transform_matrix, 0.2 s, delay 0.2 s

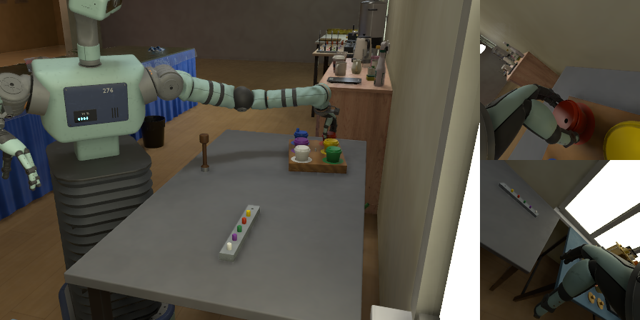R 511 -236 215, 0 0 -100, 82 57 0, 81, tips 13 -10 103, 18 89 104, 3 90 105. L 192 866 74, 0 0 -100, 47 -88 0, 53, tips 12 -6 104, 20 -72 105, 5 -71 105. Base. Camera 1475 -204 575, -83 43 -35, 46 89 0
right matrix: -0.565 0.825 0.002 0.511 0.825 0.565 0.000 -0.236 -0.001 0.002 -1.000 0.215; gripper: 0.081; thumb: 0.013 -0.010 0.103; index: 0.018 0.089 0.104; middle: 0.003 0.090 0.105
left matrix: 0.884 0.468 -0.003 0.192 0.468 -0.884 -0.003 0.866 -0.004 0.001 -1.000 0.074; gripper: 0.053; thumb: 0.012 -0.006 0.104; index: 0.020 -0.072 0.105; middle: 0.005 -0.071 0.105
base: 0.000 0.000 0.000

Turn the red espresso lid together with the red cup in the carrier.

left matrix: 0.931 0.364 -0.004 0.191 0.364 -0.931 -0.004 0.866 -0.005 0.002 -1.000 0.073; gripper: 0.037; thumb: 0.013 -0.020 0.103; index: 0.019 -0.066 0.105; middle: 0.005 -0.067 0.104
